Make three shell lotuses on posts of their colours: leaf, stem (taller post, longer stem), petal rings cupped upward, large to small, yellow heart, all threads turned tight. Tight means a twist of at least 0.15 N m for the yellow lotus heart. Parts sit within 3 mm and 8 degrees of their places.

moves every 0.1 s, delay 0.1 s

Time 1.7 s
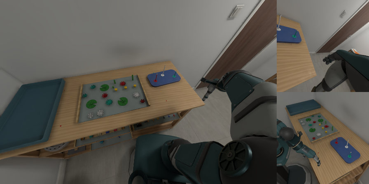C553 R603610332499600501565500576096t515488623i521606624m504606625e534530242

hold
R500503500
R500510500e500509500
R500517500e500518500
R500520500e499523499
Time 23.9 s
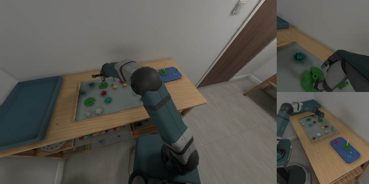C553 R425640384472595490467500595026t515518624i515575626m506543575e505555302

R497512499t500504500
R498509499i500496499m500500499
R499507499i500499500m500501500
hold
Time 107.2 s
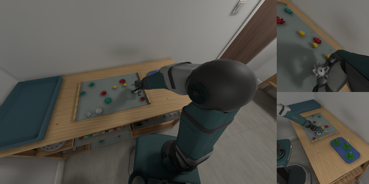C553 R497644362494600499471499596025t517519606i516575608m506544564e536532276

hold
hold
hold
R501492500
R502483502
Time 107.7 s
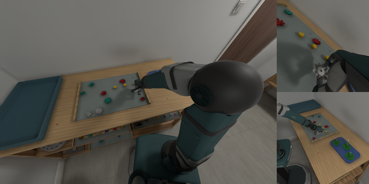C553 R497643362494600499471500596025t517519606i516575608m506545564e537532276

R506473505500501500500
R512468511499503500500
R522467520499506500500
R531469529500509500500
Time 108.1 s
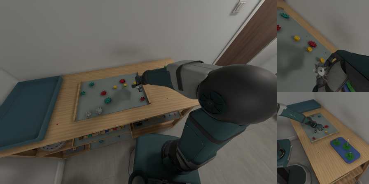C553 R500632365494600498474500597025t517519606i516575608m506545564e540530270

R541476537500511500500
R547483542500512499500
R550488545500512499500
R551490545500511499500
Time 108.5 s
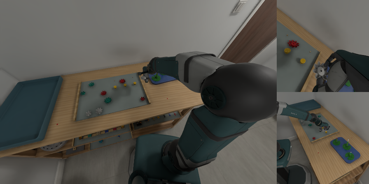C553 R516622380494600499489500599025t517519606i516575608m506545564e541531276

R551490545501511499500
R552490545501510499500
R552490545501509499500
R551491544500509499500
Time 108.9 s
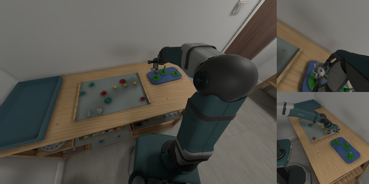C553 R536618399495600500504501600025t517519606i516575608m506545564e544536289

R547493541501508499500
R543495537501507499500
R535498530501505499500
R528501523501504500500
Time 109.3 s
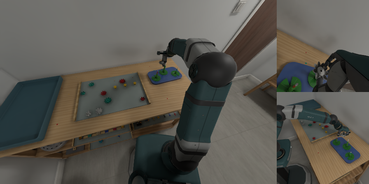C553 R554615415495600500514501599025t517519606i516575608m506545564e549542301

R520505516501503500500
R513507510
R507506505
R503504502
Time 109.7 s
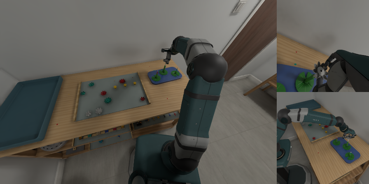C553 R560617420496600500518500598025t517519606i516575608m506545564e551545305

hold
R501501500500500500500
hold
hold
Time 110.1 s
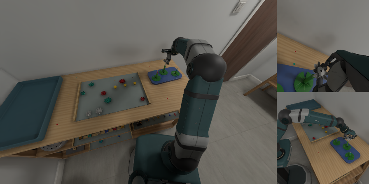C553 R561618421496600501518500598025t517519606i516575608m506545564e551546306

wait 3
R500502500
R500504500
R500506500
R500506500
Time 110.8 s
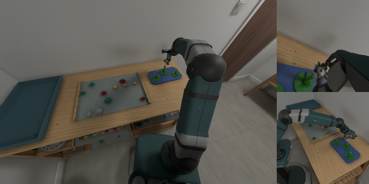C553 R561619421496600501518500598025t517519606i516575608m506545564e551546306

R500506499
R500507500
R500506500
R500506500
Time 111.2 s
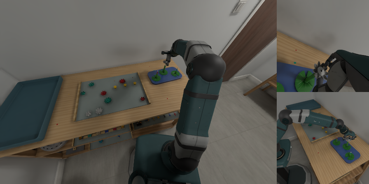C553 R561621421496600501518500598025t517519606i516575608m506545564e551546306

R500507500
R500506500
R500506500
R500506500
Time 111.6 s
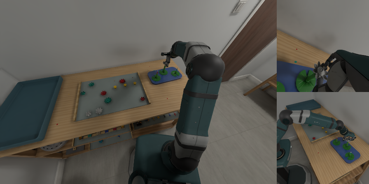C553 R561624421496600501518500598025t517519606i516575608m506545564e551547307

R500507500
R500506500
R500506500
R500505500
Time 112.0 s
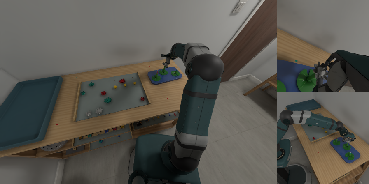C553 R561626421496600501518500598025t517519606i516575608m506545564e551547308

hold
hold
hold
Rt500503500i501495499
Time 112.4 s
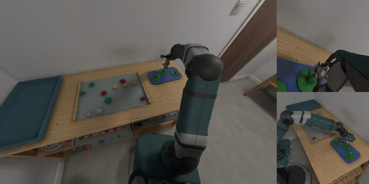C553 R561628421496600501518500598025t517519606i516575608m506545564e551548308

Rt500501500i500499500
Rt500499500i500502500
Rt499496501i499504500
Rt499496502i499504501
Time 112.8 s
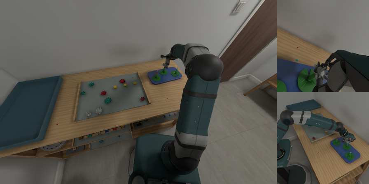C553 R561627421496600501518500598028t517518607i516577608m506545564e551548308

hold
Ri500501501m500499505
Rt500499500m500500506
Rm500500506
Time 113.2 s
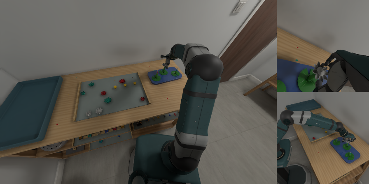C553 R561627421496600501518500598032t516515609i516579609m506544566e551548308

Rm500500506
hold
hold
R500497500m500500501
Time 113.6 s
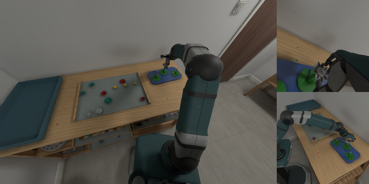C553 R561627421496600501518500598032t516514608i516579609m506544573e551548308

R500490500m500500501
R500481500
R499471499
R495464496
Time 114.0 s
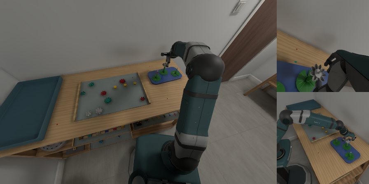C553 R561620421496600501518500598032t516514608i516579609m506544574e551546306

R486459491500498500500
R475461484500496500500
R461475475500494500500
R451492468500493501500
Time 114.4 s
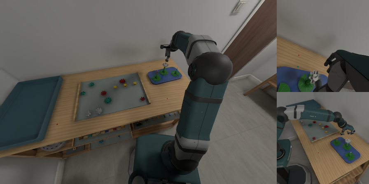C553 R552606415496600501513499599032t516514608i516579609m506544574e548540298

R446506466500493502500
R446514466500493502500
R446517466500493503500
R446517466500494504500
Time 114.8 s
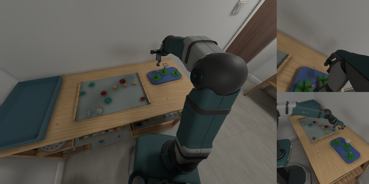C553 R533609402493600501504499600032t516514608i516579609m506544574e544536289

R446517466499494504500
R445518466499494504500
R445517466499494505500
R445517465500494505500
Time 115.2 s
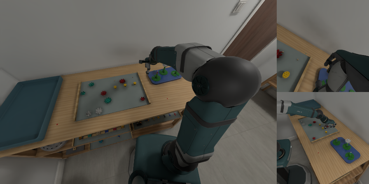C553 R512616389488599500495499600032t516514608i516579609m506544574e540533280

R445517465499493505500
R444518465499493505500
R444517465499493505500
R445517465499492505500
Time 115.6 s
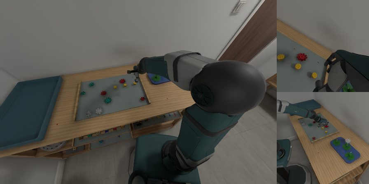C553 R490623375481598498486499599032t516514608i516579609m506544574e537532276

R444517465498491504500
R444518465498491504500
R444517465499491504500
R446517465499491504500
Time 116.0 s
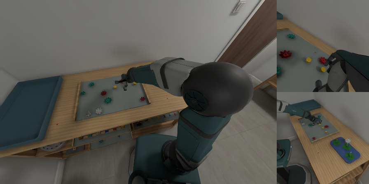C553 R466631359476597494472499596032t516514608i516579609m506544574e531532275

R450517468499491503500
R456517473499491502500
R464516478499493501500
R473515483499494501500
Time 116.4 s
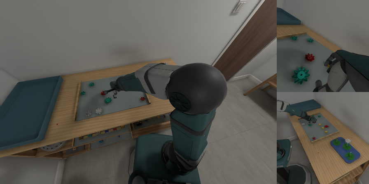C553 R449638348475596489461500592032t516514608i516579609m506544574e524534278

R482513488500496501500
R489511492
R495508496500499500500
hold
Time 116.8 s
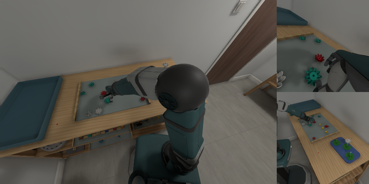C553 R444643345475596488457500590032t516514608i516579609m506544574e520536280

R499502499
hold
hold
hold
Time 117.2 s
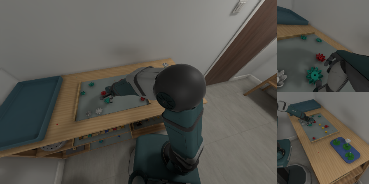C553 R443643345475596488457500590032t516514608i516579609m506544574e520536280

R498506498500499500500
R497512497500498499500
R496515496500498499500
R496513497500498500500
R497510497
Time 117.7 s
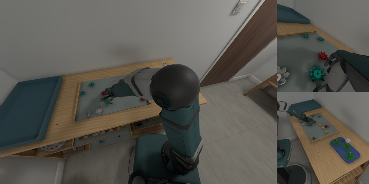C553 R442648344476596488455500589032t516514608i516579609m506544574e517538282

R499507499
R500504499
R500501500
hold
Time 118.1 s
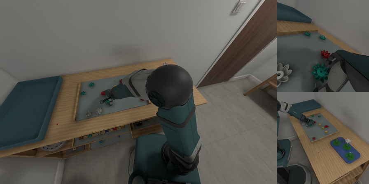C553 R441651343476596488455500589032t516514608i516579609m506544574e516539283

hold
Rt500504498i500495498
Rt500505498
Ri501496499
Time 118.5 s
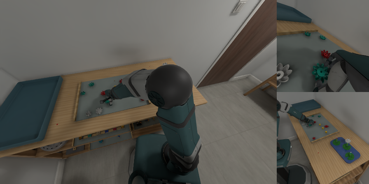C553 R441651343476596488455500589029t516516607i516577608m506544574e516539283

Rt500501499i500498500
Rt500502500
Rt501504499i501496499m500500497
Rt501506499i501494498
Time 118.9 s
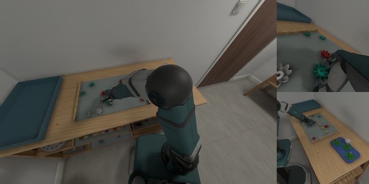C553 R441650343476596488455500589027t516518607i516575608m506544574e516539283

Rm500500497
Rt500506499i501494498m500500497
Rm500500497
Rm500500497
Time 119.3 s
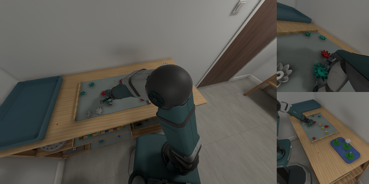C553 R441651343476596488455500589025t516519606i517575607m506544569e516539283

R500497500m500500497
R500494500
R500490500m500500497
R501487500
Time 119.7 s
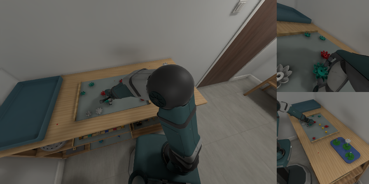C553 R441648343476596488455500589025t516519606i517575607m506544566e517538282

R500485500m500500497
R500485500
R500491500
hold
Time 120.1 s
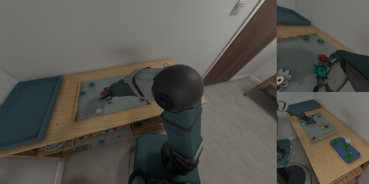C553 R441643343476596488455500589025t516519606i517575607m506544563e519536279

hold
R504493502500501500500
R510487505500502500500
R520484510500504500500
R529486514500506500500
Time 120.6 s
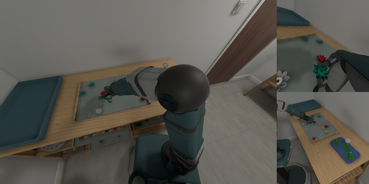C553 R443640344476596488456500590025t516519606i517575607m506544563e521535278

R539486519500509500500
R548487523500511500500
R554488527500512499500
R558489529500513499500
